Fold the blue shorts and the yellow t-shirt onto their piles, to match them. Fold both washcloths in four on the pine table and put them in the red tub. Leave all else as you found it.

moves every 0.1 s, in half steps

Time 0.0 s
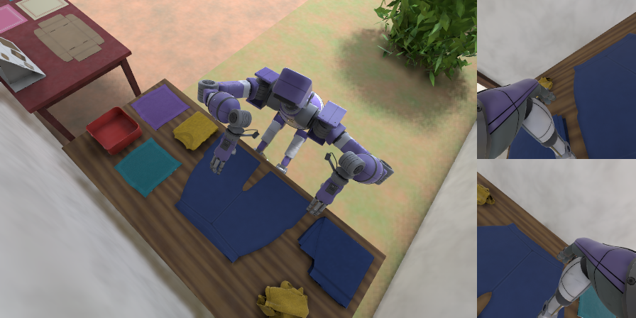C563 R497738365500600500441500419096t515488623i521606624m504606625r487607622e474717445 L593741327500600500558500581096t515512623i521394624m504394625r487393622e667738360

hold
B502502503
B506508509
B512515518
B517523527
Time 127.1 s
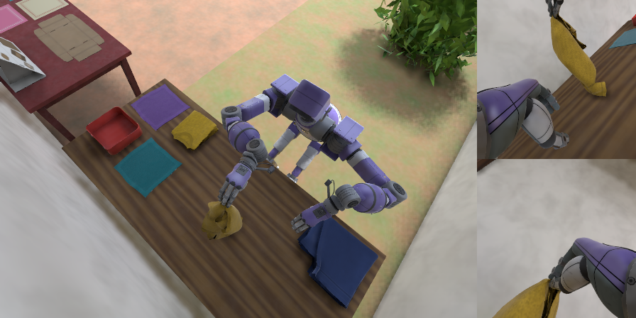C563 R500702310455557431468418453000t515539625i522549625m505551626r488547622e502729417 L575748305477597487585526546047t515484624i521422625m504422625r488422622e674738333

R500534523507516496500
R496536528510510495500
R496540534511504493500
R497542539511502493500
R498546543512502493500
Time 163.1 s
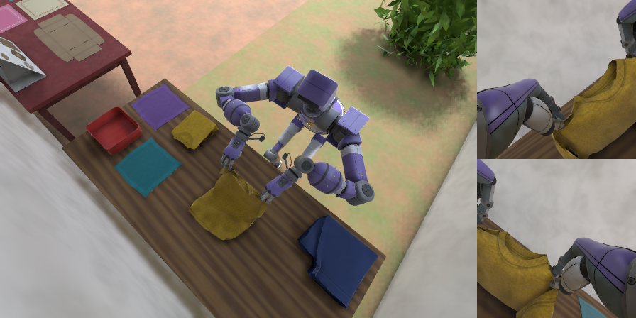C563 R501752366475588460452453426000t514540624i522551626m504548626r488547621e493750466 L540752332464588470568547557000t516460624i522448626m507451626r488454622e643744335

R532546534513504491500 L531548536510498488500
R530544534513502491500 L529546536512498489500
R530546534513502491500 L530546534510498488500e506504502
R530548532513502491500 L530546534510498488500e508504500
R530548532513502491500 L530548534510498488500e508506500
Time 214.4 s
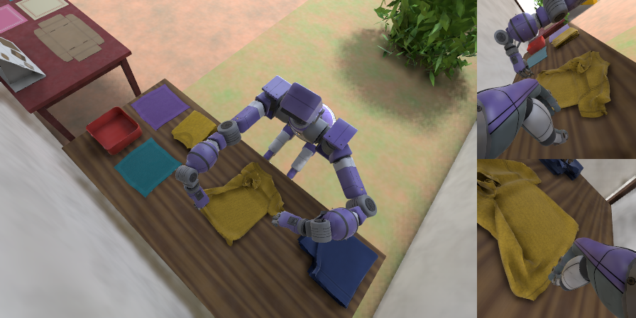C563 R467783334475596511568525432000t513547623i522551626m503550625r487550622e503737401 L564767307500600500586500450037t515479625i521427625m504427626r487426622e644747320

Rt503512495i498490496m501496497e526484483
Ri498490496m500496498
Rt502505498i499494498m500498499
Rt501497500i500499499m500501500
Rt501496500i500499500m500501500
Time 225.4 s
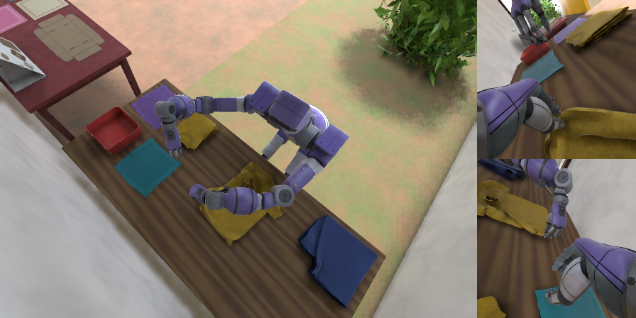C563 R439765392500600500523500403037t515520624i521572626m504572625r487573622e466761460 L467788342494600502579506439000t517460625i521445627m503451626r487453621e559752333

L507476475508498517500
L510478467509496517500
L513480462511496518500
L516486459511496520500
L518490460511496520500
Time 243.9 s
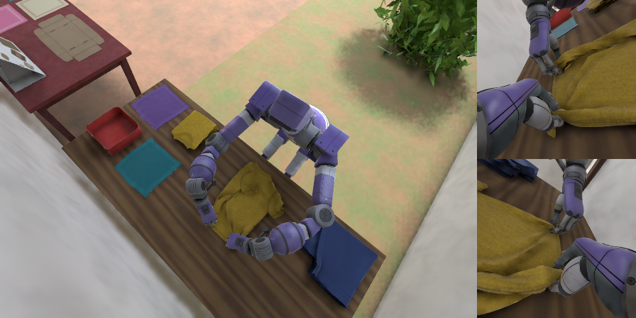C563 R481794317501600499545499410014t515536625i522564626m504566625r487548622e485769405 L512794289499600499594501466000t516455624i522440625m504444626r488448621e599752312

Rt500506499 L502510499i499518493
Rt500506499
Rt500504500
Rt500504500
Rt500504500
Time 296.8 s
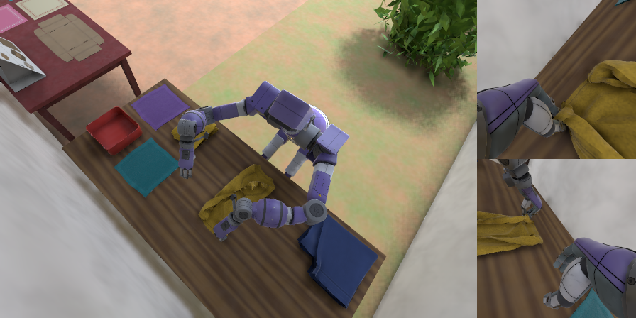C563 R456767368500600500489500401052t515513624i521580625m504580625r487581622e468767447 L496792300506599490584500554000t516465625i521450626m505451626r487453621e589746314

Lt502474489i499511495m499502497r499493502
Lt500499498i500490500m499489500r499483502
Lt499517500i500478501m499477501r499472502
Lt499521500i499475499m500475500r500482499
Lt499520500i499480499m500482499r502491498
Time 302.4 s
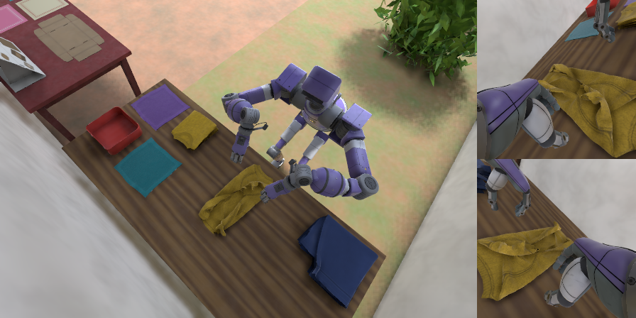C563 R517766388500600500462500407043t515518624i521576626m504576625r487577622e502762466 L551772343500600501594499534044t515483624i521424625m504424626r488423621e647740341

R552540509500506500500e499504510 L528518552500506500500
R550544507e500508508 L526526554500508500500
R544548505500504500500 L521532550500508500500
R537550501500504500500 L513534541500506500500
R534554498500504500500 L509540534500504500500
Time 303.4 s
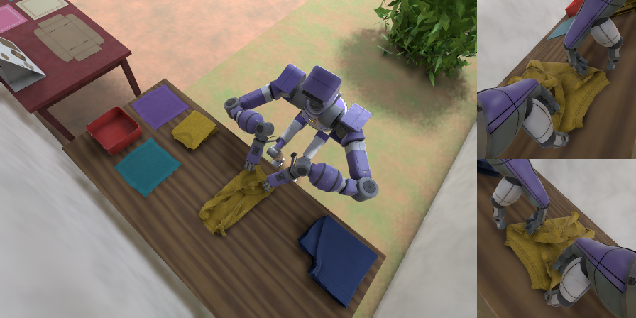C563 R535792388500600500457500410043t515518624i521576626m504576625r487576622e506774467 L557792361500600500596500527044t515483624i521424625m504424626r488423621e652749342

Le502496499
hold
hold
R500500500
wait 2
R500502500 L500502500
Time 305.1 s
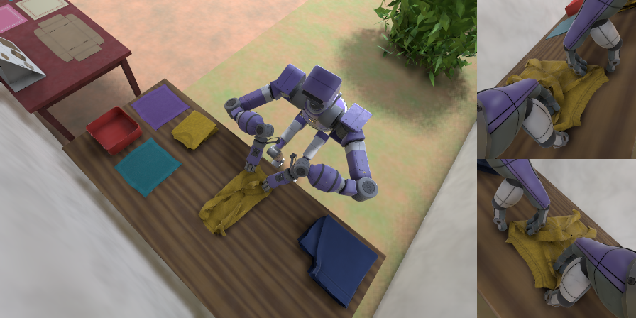C563 R535794388500600499457499410043t515518624i521575625m504576625r487576622e506776468 L557794361499600500596501527043t515483624i521424625m504425625r488423621e652750342

hold
Lm500498500
hold
Ri500501500
Rt500505500i500496500m500495500r500495500 Lt500495500i500506500m500504501r500505500
Ri500495500 Lm500504501
R498506499r500494500 Lt500495500i500506500m500504501r500505500
Rt500503500i500495500m500495500r500494500 Lt500496500i500507499m500505500r500505500
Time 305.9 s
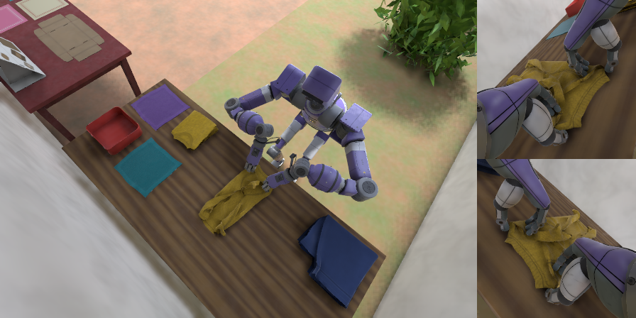C563 R535794388500600499457499410036t515522624i521573625m504572625r487571622e506776468 L557794361499600500596501527036t515479624i521428626m504427625r488428621e652750342

Rt500503500i500495500r500494500 Lt500496500i500507499m500505500r500505500
Rm500496500r500494500 L502506501t500496500i500507500m500505500r500505500
R502508501t500503500i500495500m500495500r500494500 L502506501t500496500i500505500m500505500r500505500
Rt500503500i500495500r500494500 Lt500496500i500505500m500505500r500505500
Rt500503500i500495500m500496500r500494500 L502508501t500495500i500507500m500505500r500505500
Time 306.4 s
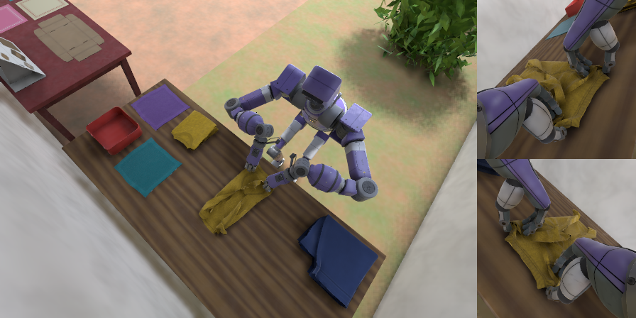C563 R535794387500600499457499410026t516525624i521567625m504567625r487562622e506776468 L557794361499600500596501527023t515473625i521435626m504435625r488436622e652750342

R499508502t499504500i500495500m500496500r500494500 Lt500495500m500505500r500505500
Ri500494500m500496500r500494500 Lt500495500i500507500m500505500r500505500
Rt500504500i500494500m500496500r500494500 Lt500495500i500508499m500505500r500505500
Rt500504500i500494499m500495500r500494500 Lt500495500i500508499m500505500r500505500
Rt500504500i500493499r500494499 L502508499t499495500i500503499m500505500r500505500
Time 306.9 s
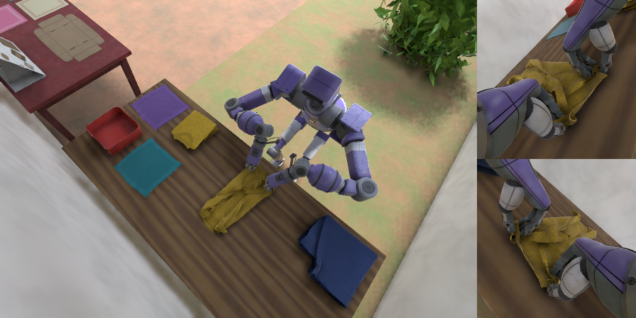C563 R535794387500600499457499410016t515530624i521562626m504562625r487553622e506776468 L557794362499600500596501527009t516466625i521442626m504442625r488443622e652750342

Rt500504500i500493499m500495500r500494499 Lt499494500m500505500r500505500
Rt500505500m500495500 Lt499494500m500505500r500505500
Rt500505500i500499500m500495500 Lt500493500m500505500r500505500
Rt500505500m500495500 Lt499492500m500506500r500505500
Rt499505500m500495500 Lt499491499m500502500
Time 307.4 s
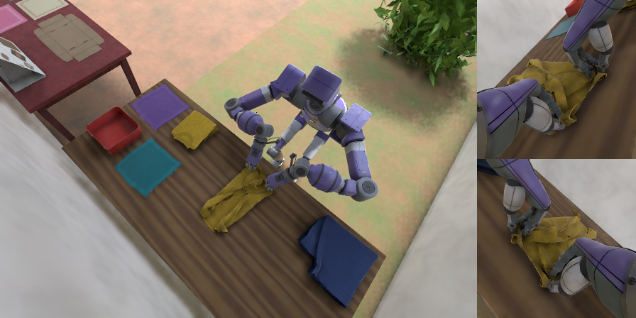C563 R535794387500600499457499410006t516536625i521558626m504556625r487547621e506776468 L557794361499600500596501527002t516462626i521442626m504447626r487451622e652750342

R499506502t499506500m500495500 Lt500490497i499504499m500503499r500501500
R499508502t499507500m500499500 L502508499t501475491i499514496m501509496r500501500
Rt500508499 Lt503464483i498521492m501513494
Rt500508499 Lt504460480i498522490m501515493
R499508502t500510497i499496499m500497499r500502500
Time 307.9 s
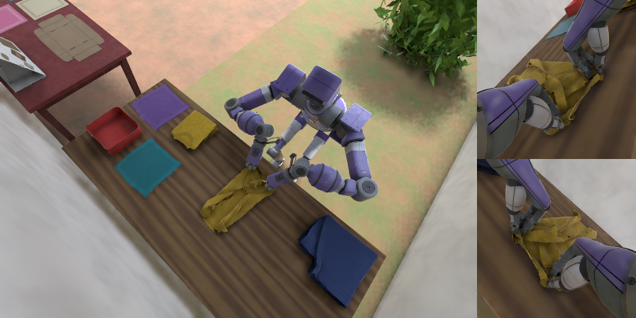C563 R535794387500600499457499410002t516540626i521558626m504555626r487547621e506776468 L557794362499600500596501527000t514459626i518445626m503447626r487453622e652750342

Rt501521491i499489496m501493497
Rt503532484i499482493m501489495 Li497520491
R499506502t504535481i499480491m501488494
R499506502
R500508500i496482492
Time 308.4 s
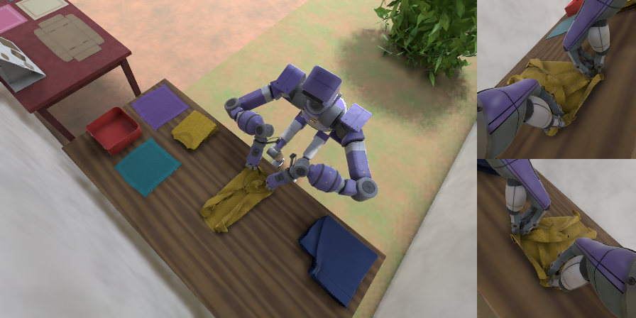C563 R535794388500600499457499410000t517543625i528555625m504555626r487549621e506776468 L557794361499600500596501527000t517459626i523446626m501449626r488453622e652750342

R498508499i492485493 L500506500
hold
Ri496483492 L499508498
Ri498482492
R496506499
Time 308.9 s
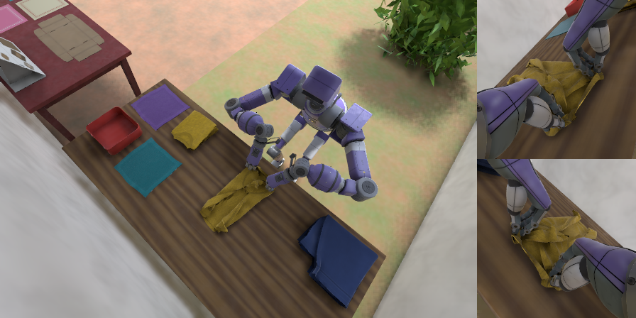C563 R535794387500600499457499410000t514544624i521556625m504555625r487549621e506776468 L557794361499600500596501527000t517459626i523446626m501449626r488453622e651750342

hold
R496508499i502481492 L498508499
hold
L499506498
L499506498
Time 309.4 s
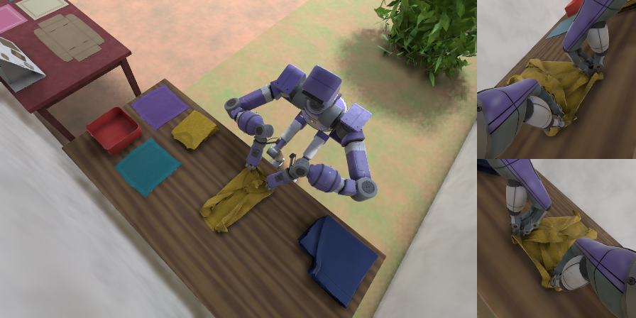C563 R535794387500600499457499410000t514544624i517557625m503554625r487549621e506776468 L556794361500600500596500527000t517459626i523446626m501449626r488453622e651750342

L497508497
R497508497
hold
hold
R498506499
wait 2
R498496499499500502500 L499498498500500500500
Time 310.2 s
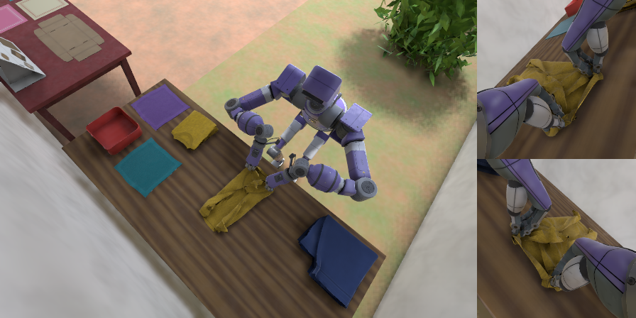C563 R535794387500600499457499410000t514544624i517557625m503554625r487549621e507776467 L556794361499600500596501527000t517459626i523446626m501450626r488453622e651750342

R496486499 L499486498499500502500
R495472496495500503500 L499474498498500506500
R497462497493500504500 L499464498498498508500t503462481
R495458496493500504500 L497458497498496508500
R493460494493498504500 L495460494498496508500t503461481i496520491m504512494
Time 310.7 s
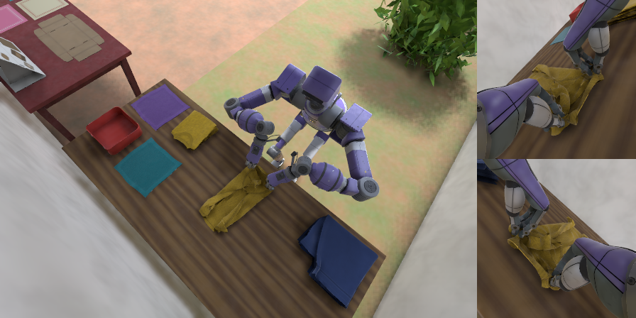C563 R533786386497600495457494410000t514544624i517557625m503554625r487549621e506773466 L555786361495600498596506528000t517457626i524446626m501450626r488453622e652748341

R493468496493498502500 L495468494498498508500
R495478496495500503500 L497478497498498506500
R497490497498500501500 L498488499i498523490m504513494
Li498524489
R500500500 Lm504514493
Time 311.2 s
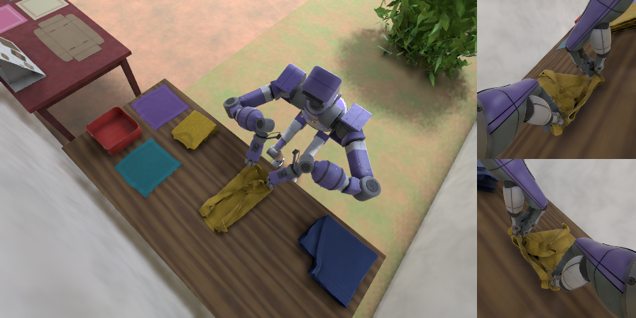C563 R532781385496599491458490410000t514544624i517557625m503554625r487549621e505771466 L555781360491600497595510530000t517454625i522443627m501449627r487453622e652746341

hold
hold
hold
hold
hold
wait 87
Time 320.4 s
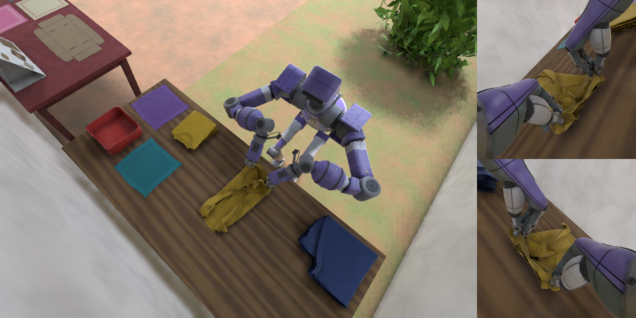C563 R532781385496599491458490410000t514544624i517557625m503554625r487549621e505771465 L554781360491600497595510530000t518453625i524444627m503449627r487453622e652746341

R495486496498500501500 L497486497499500502500
R490470491495498503500 L492470491498498506500
R486452485493496502500 L487456486498498508500e496478501
R482444482491496503500 L486446483497496510500
R480440482491498503500 L484442483497496510500
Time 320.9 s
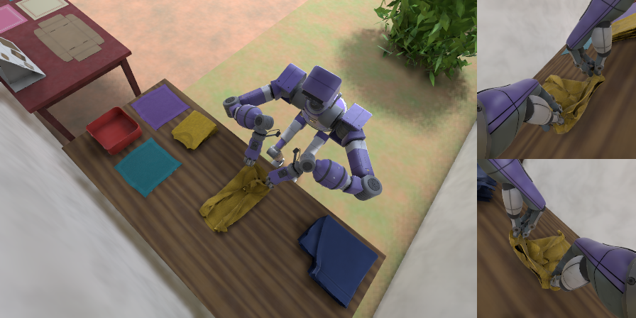C563 R529772382494599486460485409000t514544624i517557625m503554625r487549621e504767464 L552772357485599495594515531000t518453625i524444627m503449627r487453622e652742341

R478440481490498505500 L482442482497496510500
R477442479490496505500 L481444480495496511500
R478444477488496505500e497470491 L480444477495496511500
R476444476488498505500e496472493 L480444477495498511500
R474444476486500504500e498474491 L478444477494498513500
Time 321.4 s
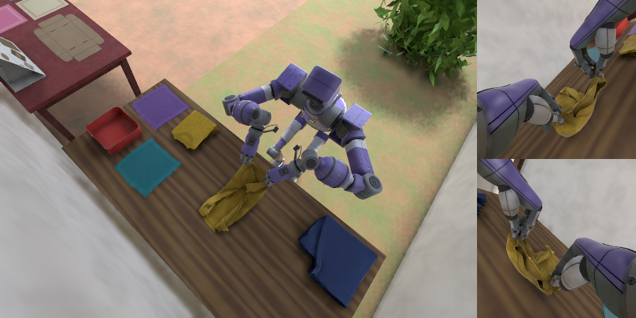C563 R523756375490597476464474410000t514544624i517557625m503554625r487549621e503759461 L546756351476597491591526533000t518453625i524444627m503449627r487453622e649738342

R476446474486500504500 L478446475496496513500
R474446474488500505500 L476446474496496513500
R474446476488498507500 L478446477494496513500
R475444478486498506500 L480444477494496513500e489478503
R478444477486498504500 L479442479494496513500
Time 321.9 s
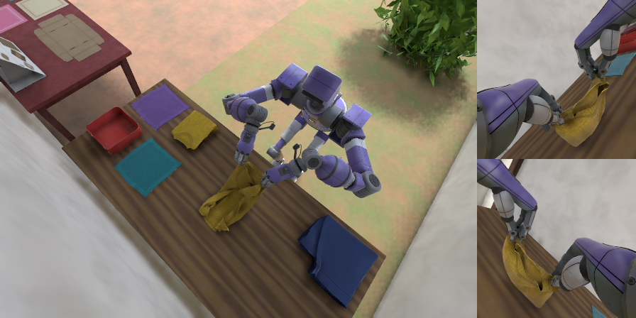C563 R516741368486593465466462414000t514544624i517557625m504554625r487549621e503753458 L540741344465593486586538535000t518453625i524444627m503449627r487453622e646733342

R478442477486498504500 L481442480494496513500
R475442478488498507500 L481442480494496513500
R477440479486498506500 L481442480494496513500
R479442479486498504500 L483442480494496513500
R479442479486500504500 L483442480494496513500
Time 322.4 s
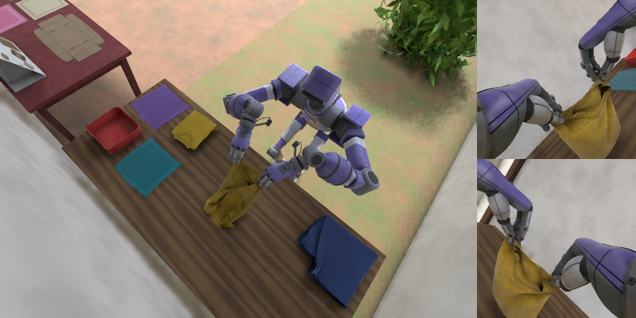C563 R510725361483587454470451418000t514544624i517557625m504554625r487549621e504747454 L534725339455587480580549536000t518453625i524444627m503449627r487453622e641729343

R481440480486498506500 L482440482494496515500e486478506
R482442482486498506500 L486440485494496515500
R484440485488500505500 L487440486494496513500
R484438485488500505500 L486438483495496511500
R486436485488500505500 L488436484495498511500
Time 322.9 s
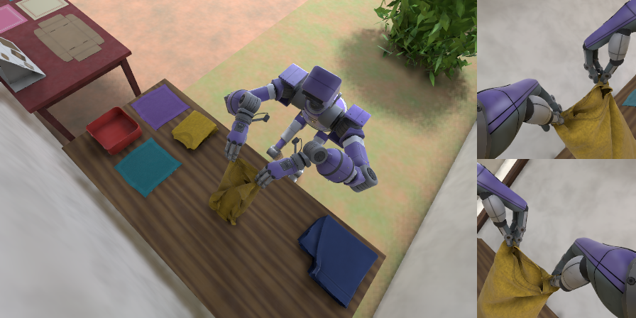C563 R505708356480580444473441424000t514544624i517557625m504554625r487549621e506740449 L530708334447580473572560536000t518453625i524444627m503449627r487453622e637724345

R487436488488500505500e510464488 L487436486495500511500
R489436486489500503500e509460492 L489438488495500509500
R489438488489500503500e512464489 L491436489495500509500e486476513
R488436490491500503500 L491436489495500509500e483472514
R492436491490500505500 L493436489495500511500e481472513
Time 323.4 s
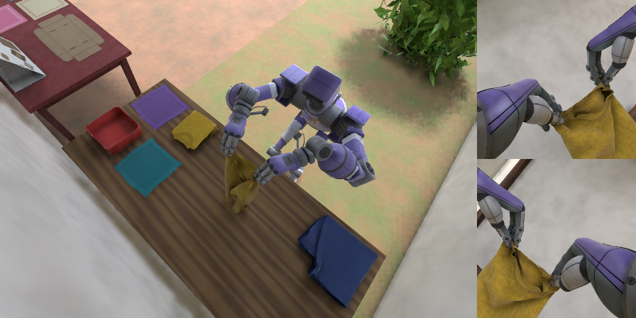C563 R501690352478574437475433430000t514544624i517557625m504554625r487549621e509729446 L527690330440574470567567533000t518453625i524444627m503449627r487453622e632716348

R493450494491500503500 L494450492495500509500
R497466497 L495466494
R499482498498500501500 L497482497499498504500
R501494498498500501500
hold
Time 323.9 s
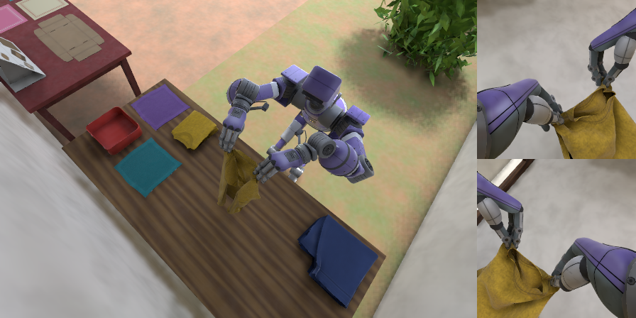C563 R500682351477571433477429433000t514544624i517557625m504554625r487549621e512725444 L525682329437571468563571532000t518453625i524444627m503449627r487453622e629713350

hold
hold
hold
hold
hold
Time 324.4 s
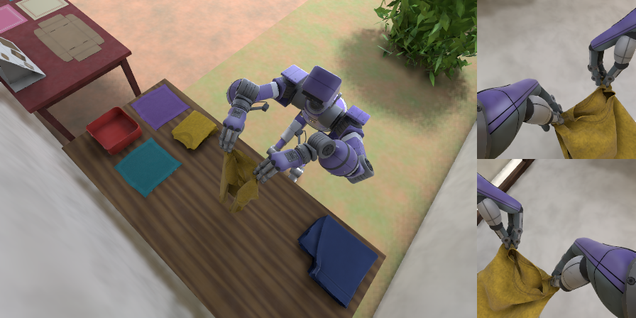C563 R500682351476571433476429433000t514544624i517557625m504554625r487549621e512725444 L525682329437571468563571532000t518453625i524444627m503449627r487453622e629714350

hold
hold
hold
hold
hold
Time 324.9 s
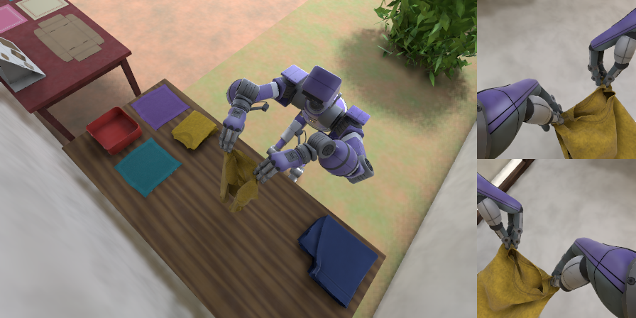C563 R500682351476571433476429433000t514544624i517557625m504554625r487549621e512725444 L525682329437571468563571532000t518453625i524444627m503449627r487453622e629714350

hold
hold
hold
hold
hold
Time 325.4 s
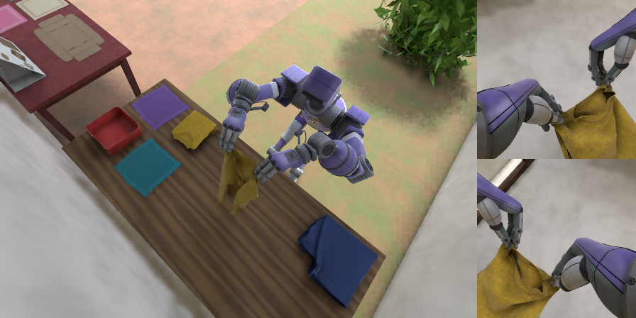C563 R500682351476571433476429433000t514544624i517557625m504554625r487549621e512725444 L525682329437571468563571532000t518453625i524444627m503449627r487453622e629714350

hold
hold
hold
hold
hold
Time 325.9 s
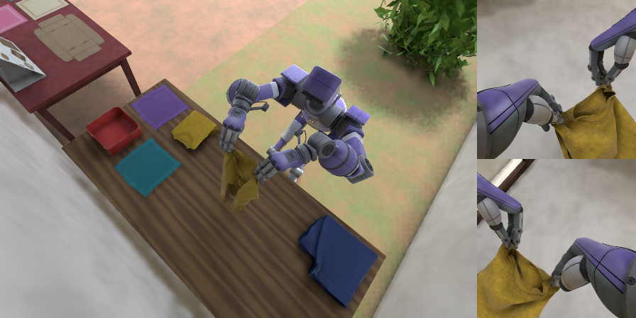C563 R500682351476571433476429433000t514544624i517557625m504554625r487549621e512725444 L525682329437571468563571532000t518453625i524444627m503449627r487453622e629714350

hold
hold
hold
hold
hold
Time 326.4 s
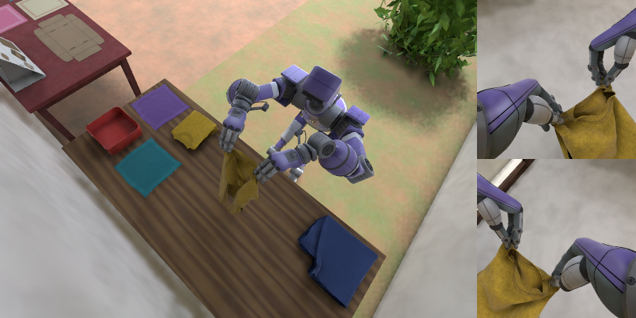C563 R500682351476571433476429433000t514544624i517557625m504554625r487549621e512725444 L525682329437571468563571532000t518453625i524444627m503449627r487453622e629714350

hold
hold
B500499500
B500496500
L499500502 B500493500
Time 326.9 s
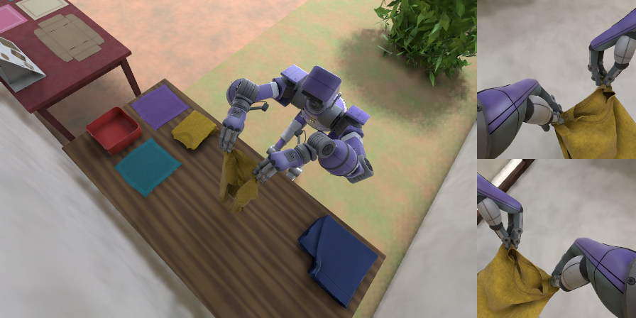C563 R500682352476571433477429433000t514544624i517557625m504554625r487549621e511725445 L525682329437571468563571532000t518453625i524444627m503449627r487453622e629714350

B499490500
B499487500
R499500502 B499484501
B498481501
B498479500
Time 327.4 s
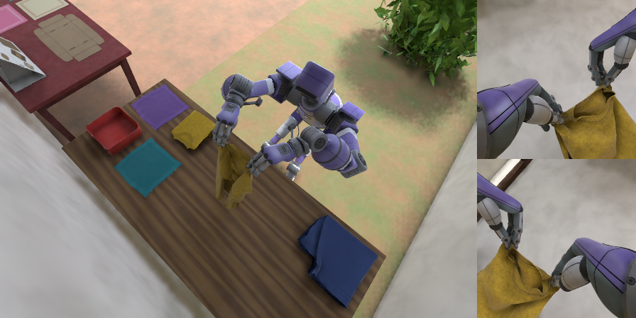C563 R494682358476571433477429433000t514544624i517557625m504554625r487549621e506725450 L519682335437571468563571532000t518453625i524444627m503449627r487453622e624714356

B498476500
B498474500
B497471501
B497470501
B497468501
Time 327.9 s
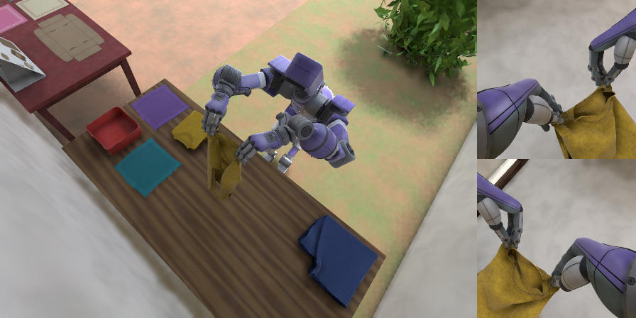C563 R484682369477571433477429433000t514544624i517557625m504554625r487549621e496725460 L509682347437571468563571532000t518453625i524444627m503449627r487453622e614714367

B497466500
B497464500
B497462501
B496462501
B496461501
